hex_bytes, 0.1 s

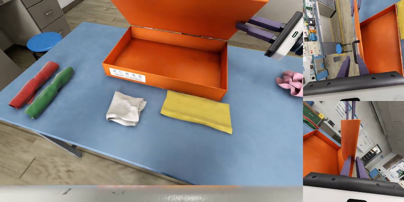R 319 246 510, -75 0 66, 53 -61 59, 19. L 52 116 521, 38 72 57, -21 67 -71, 28. Base. Head 0 55. Camera 460, 0 82 57, 100 0 0

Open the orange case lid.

800800800800800800D9F7F97FC7C2800800800C89800800800800800
